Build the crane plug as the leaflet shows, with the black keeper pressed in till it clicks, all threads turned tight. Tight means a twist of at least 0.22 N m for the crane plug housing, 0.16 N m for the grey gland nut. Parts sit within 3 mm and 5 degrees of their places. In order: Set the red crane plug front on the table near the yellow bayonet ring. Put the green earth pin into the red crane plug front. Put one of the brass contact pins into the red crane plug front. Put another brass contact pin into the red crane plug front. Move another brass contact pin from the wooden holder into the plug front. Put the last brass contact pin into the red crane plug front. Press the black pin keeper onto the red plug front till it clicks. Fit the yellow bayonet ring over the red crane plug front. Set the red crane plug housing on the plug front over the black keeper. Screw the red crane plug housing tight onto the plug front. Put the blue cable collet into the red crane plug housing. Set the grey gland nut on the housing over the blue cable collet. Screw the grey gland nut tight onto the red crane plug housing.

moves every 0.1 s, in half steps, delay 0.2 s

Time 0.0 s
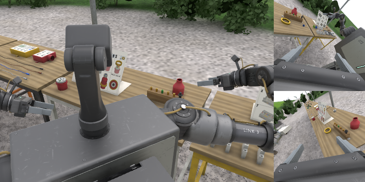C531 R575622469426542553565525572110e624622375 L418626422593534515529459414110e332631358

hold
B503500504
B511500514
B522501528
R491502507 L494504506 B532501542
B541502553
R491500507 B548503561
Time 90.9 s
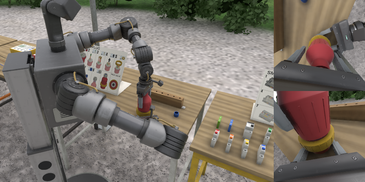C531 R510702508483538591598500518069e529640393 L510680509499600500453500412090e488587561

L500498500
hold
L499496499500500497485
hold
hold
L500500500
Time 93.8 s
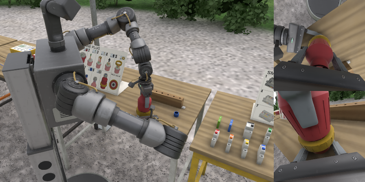C531 R510702508484538591599501517069e529640393 L510680509500600500473500596077e486574554

L503504503501500499513
hold
hold
R500498500
L499500499501496501500
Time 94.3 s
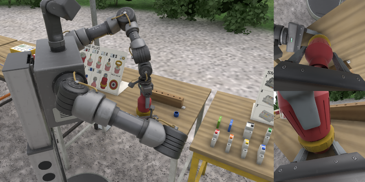C531 R510702508484538591598500517069e529640393 L510680509501600500472500596090e486574554

L499500499500474500500
L499500499500446500500
L500500500500420500500
L500500500500400500500
L500500500500392500500e503516511
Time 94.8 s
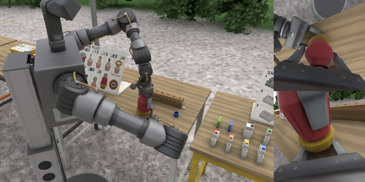C531 R510702508484538591598500517069e529640393 L510680509500600500448500586090e486575554

L499500501500390500500
L499498499499390499500
L499500499499390499500
L499500501500392500500
L499500501500390500500
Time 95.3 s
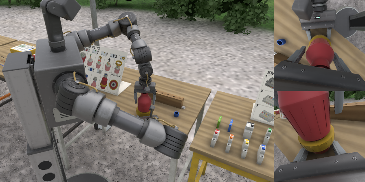C531 R510702508484538591598500517069e529640393 L510680509500600500400500504090e487580557

L500500500500390500500
L500500500500392500500e503516503
L499500499500390500500
L499498499500392500500e500498497
L499500499500392500500
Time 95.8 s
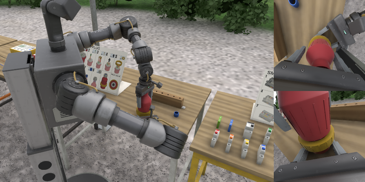C531 R510702508484538591598500517069e529640393 L511680509500600500443500418090e488586560

L500498500500390500500e501506499
L499500501500392500500e500496497
L499500501500390500500
L497500500500390500500e500502500
L499500499500390500500e500494494
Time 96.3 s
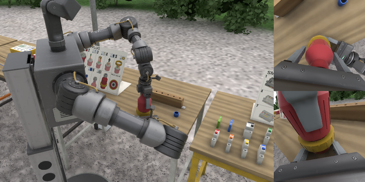C531 R510702508484538591598500517069e529640393 L511680509500600500538500408090e488587560

L500498500500390500500
L500498500500390500500e500504503
L499500501500390500500e499492499
L499500501500390500500
L499500499500390500500e501506501
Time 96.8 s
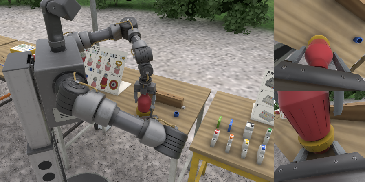C531 R510702508484538591598500517069e529640393 L511680509500600500599500483090e488587561

L499500499500392500500e500496497
L500500500500390500500
L499498499500390500500e501510501
L500500500500390500500e500498500
L500500500500398500500e499494501
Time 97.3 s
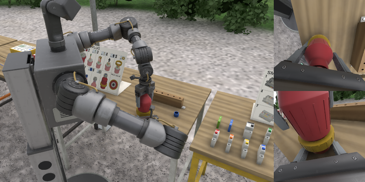C531 R510702508484538591598500517069e529640393 L510680509500600500567500574090e488587560

L497498500500434500500
L497498500500476500500
hold
hold
L500500500500500500485
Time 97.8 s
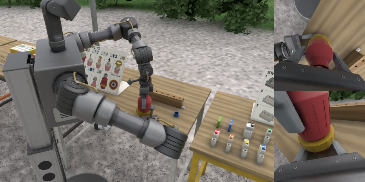C531 R510702508484538591598500517069e529640393 L510680509500600500514500599090e488587560

hold
hold
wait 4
L499500501
L499500501501506499500
L499500501501528499497
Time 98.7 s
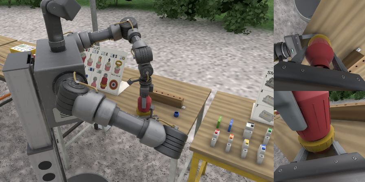C531 R510702508484538591598500517069e529640393 L510680509500600500514500599077e488588560

L499500501500556500500
L499500501500584500500e497480494
L499502501500602500500
L499502501503612500500
L500502503503614500500e499478484
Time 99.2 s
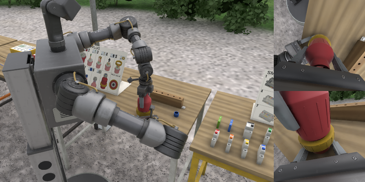C531 R510702508484538591598500517069e529640393 L510680509500600500549500587077e488586560

L500502503501612499500
L500502503501610499500
L500502503501614499500e496474484
L503502503501612499500
L503502503501612499500
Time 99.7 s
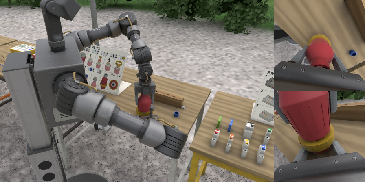C531 R510702509484538591599500517069e529640393 L510681509500600500600500503077e487580557

L503502503501614499500e496476482
L503502503501614499500
L503502503501612499500
L503502500501612499500
L503502500503614500497
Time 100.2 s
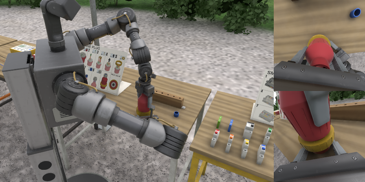C531 R510702509484538591599501517069e529640393 L510681509500600500562500422077e486574553

L503502500503612500500e499490487
L501502501500612500500
R497498500 L501502501500614500500e500500500
L501502501501612499500
L503502500501612499500e501504499
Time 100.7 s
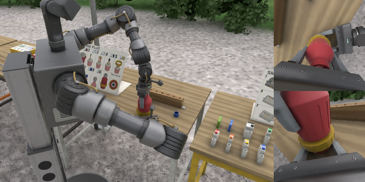C531 R510702508484538591599501517069e529640393 L510681509500600500455500411077e485570550

L503502500501612499500e501504499
L503502500501612499500e501500496
L501502499501614499500e501502499
L501502499501612499500
L501502499500614500500e501506501
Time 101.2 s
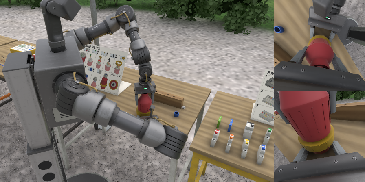C531 R510702508484538591599500517069e529640393 L510681509500600500400500493077e485570550

L501502499500614500500
L500502500501612499500
L500502500501612499500
L499502499500606500500e491466459
L499500501500568500500e491466456
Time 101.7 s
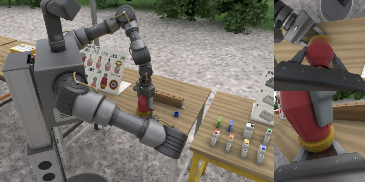C531 R510702508484538591599500517069e529640393 L510681509500600500443500582077e485570549

L499500501500526500500
hold
hold
L501500501501500499513
L500500500
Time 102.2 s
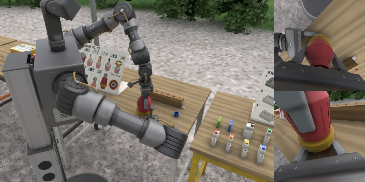C531 R510702508484538591598500517069e529640394 L510681509500600500490500599077e484564542

hold
hold
L500500500500496500500
L499500499500472500500e505518523
L499500499500444500500
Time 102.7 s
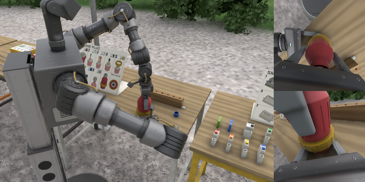C531 R510702508484538591598500517069e529640393 L510681509501600500490500599090e484564542

L499500501500416500500
L499500501500400500500
L497500500500390500500
L499500499500386500500
L500500500499386499500
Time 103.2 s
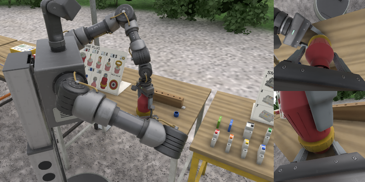C531 R510702508484538591598500517069e529640393 L510682509500600500438500579090e485569548

L500500500499388499500
L499500499500388500500e504518516
L500498500500388500500
L500498500500386500500
L499500499500388500500
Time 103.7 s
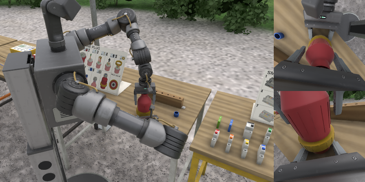C531 R510702508484538591598500517069e529640393 L510682509500600500401500487090e487575553

L497500500500386500500e503518511
L500500500500388500500
L499500499501388499500
L499500499501386499500
L499500501499386499500e501512507
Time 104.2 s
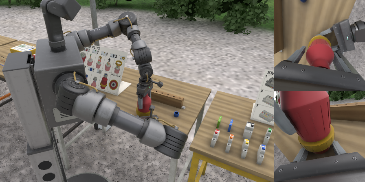C531 R510702508484538591598500517069e529640393 L510681509500600500461500408090e487581557

L499500501499388499500
L500498500500388500500
L499500499500386500500
L500500500500386500500e501518507
L500500500500388500500e500506506
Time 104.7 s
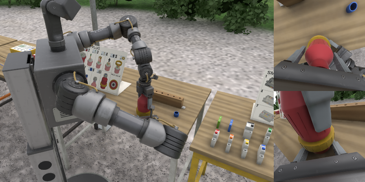C531 R510702508484538591598500517069e529640393 L510681509500600500559500419090e488586559

L500498500500388500500e500500500
L499500499500388500500e500492497
L497500500500388500500
L497498500500388500500e500504503
L499500501500386500500e499496501
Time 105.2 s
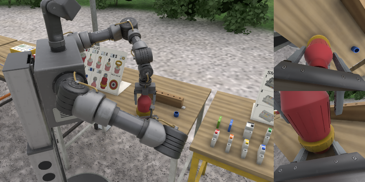C531 R510702508484538591598500517069e529640393 L511682509500600500600500510090e488588560

L500500500500388500500
L499500499500388500500e501512504
L499500499499394499500
L500498500500432500500
L499500501500474500500
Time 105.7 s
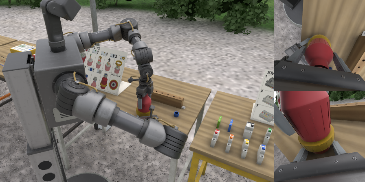C531 R510702508484538591598500517069e529640393 L510682509500600500543500590090e489589561

hold
hold
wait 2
L500498500500500500484
hold
hold
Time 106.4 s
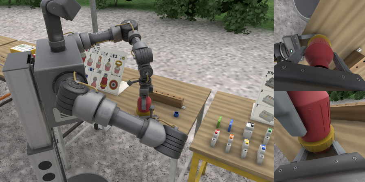C531 R510702508484538591598500517069e529640393 L510682509500600500514500599090e489591561

hold
L499500501500514500500
L499500501500540500500
L499500501500568500500e499484493
L499500501503590500500
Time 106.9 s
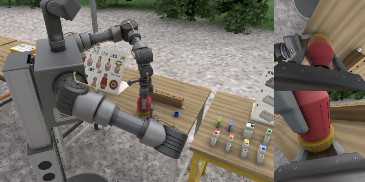C531 R510702509484538591598500517069e529640393 L511681509500600500518500598077e489591561

L499500501503602500500
L499500501503608500500
L500500503501608499500e497476489
L500502503501610499500
L501502501503608500500
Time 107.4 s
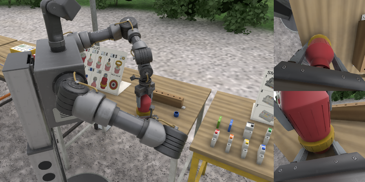C531 R510702509484538591599500517069e529641394 L510682509500600500583500556077e488587560

L501502501503608500500e499476482
L501502501501606499500
L501502501501608499500
L501502501501608499500e497478483
L503502503501608499500
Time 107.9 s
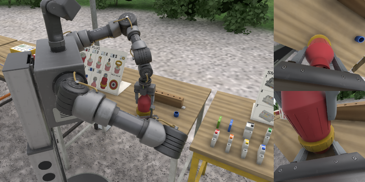C531 R510702509484538591599501517069e529640394 L510682509500600500593500462077e487581557

L504502501500608500500
L503502500500608500500e496478482
L503502500501610499500
L503502500501610499500
L503502500501608499500
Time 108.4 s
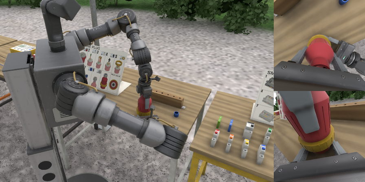C531 R510702509484538591599501517069e529641393 L510682509500600500520500402077e487575553

L503502500501608499500e500494492
L503502500501610499500
L503502500500610500500e501502499
L501502499501590499500e501504499
L500502500501560499500
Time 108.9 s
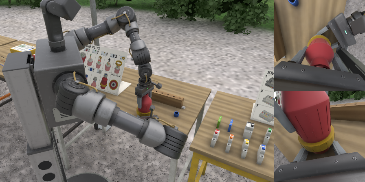C531 R510702508484537591599500517069e529641393 L510682509500600500429500430077e486572550

L500500500501532499500
hold
hold
L500500500501518499500
L500500500501530499500
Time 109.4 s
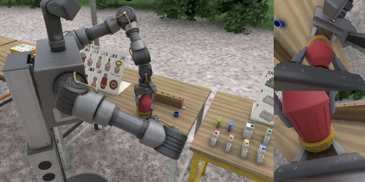C531 R510702508486538591599500516069e529641393 L510682509500600500405500469077e486572550

L500500500500524500500
hold
hold
L501500501501504499512
hold
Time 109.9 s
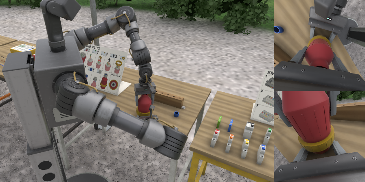C531 R510702509486538592599500515069e529641393 L510682509500600500402500482078e486571550

hold
hold
L497496500
L497476500
L500450500
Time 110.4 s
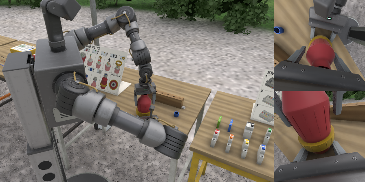C531 R510702508484537591598500518069e529641393 L511682509500600500401500483090e486571549

L500430500
L500422497
L506420494499496499500
L514424492497490497460
L533450482492482494500
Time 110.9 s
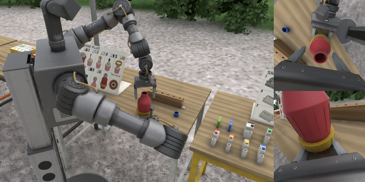C531 R510702508484538591598500518069e529640393 L511669509501600500401501484090e481562551

L550476474487474493500
L557498472485468490500
L558508477486468489500
L557516481486468489500
L558522485486468489500
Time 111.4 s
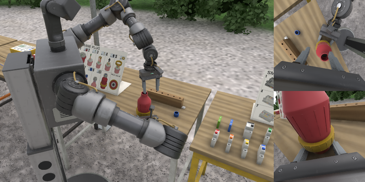C531 R510702508484538591598500517069e529641393 L520658504507599493406504466055e479559552

L557528492486466489500
L557534498486466489500
L554540503486468486500e515544513
L554544509486468486500
L554548515486468489500
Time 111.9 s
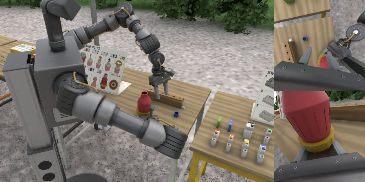C531 R510702508484538591598500517069e529640393 L536664501520597484422506438050e484569554

L555556522486468489500
L553562526486468489500
L552566530486468489500
L546564530487472487500
L541562530490476490500
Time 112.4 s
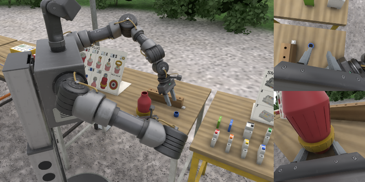C531 R510702508484538591598500517069e529641393 L550678505535592481444504417050e488585558

L525552520493484493500
L511540509
L501526501499498499500
L499514499
hold
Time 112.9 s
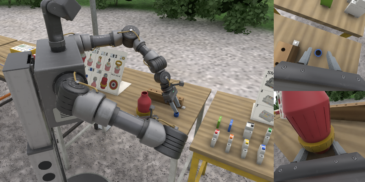C531 R510702508484538591598500517069e529641393 L559693511545587481460500408050e490600562

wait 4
L499498501
hold
L497498500
hold
hold
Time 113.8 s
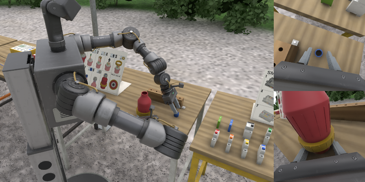C531 R510702508484538591598500517069e529641393 L559695511545587481460500408050e490602562

L500518500
L500534500500500500477
L500528500
L500510500
hold
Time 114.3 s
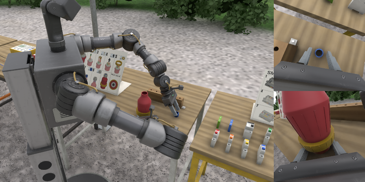C531 R510702508484538591598500517069e529641393 L559700511545587480460500408050e490605561

hold
hold
L500500500500500500496
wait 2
L494472500e500472500
L487444498
L470420498
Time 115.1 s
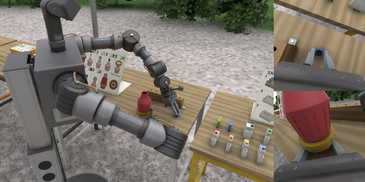C531 R510702508484538591598500517069e529641393 L559700511545587480460500408029e490606561

L451412495500502500500
L438404497500504500500
L432408496
L429412496501504501500
L422414495e464420524
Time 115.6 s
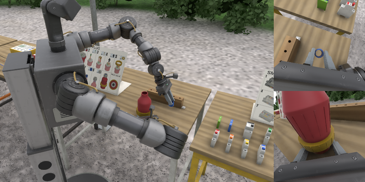C531 R510702508484538591598500517069e529641393 L548678510545587480459500409029e486588567

L417420495500504500500e462424524
L411428495499506501500e459428521
L405438495500506503500
L405450495500504503500
L419468495500504500500
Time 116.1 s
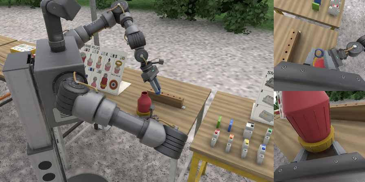C531 R510702508484538591598500517069e529641393 L527657509545587478455500411029e477568574

L441484497500504500500
L467498498
L489506500
L497508500
L499506499
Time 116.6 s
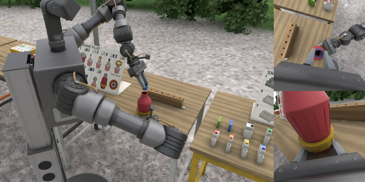C531 R510702508484538591598500517069e529641393 L511651508544587477453501412029e470560577

hold
hold
hold
L499516499
L497532497499500501500
L499540499
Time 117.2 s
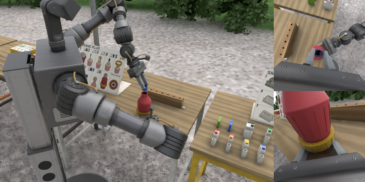C531 R510702508484538591598500517069e529641393 L511653508544587477453500412029e471560576

L499536501e514522497
L499522501e509510494
Le503504497
hold
hold
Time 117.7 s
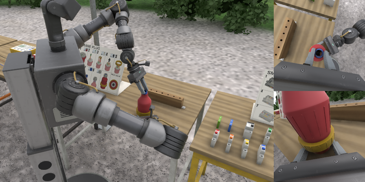C531 R510702508484538591598500517069e529640393 L511661508543587476453500412029e474566576

L499502499500500500513
hold
hold
L500500500
L500494503
L500472508
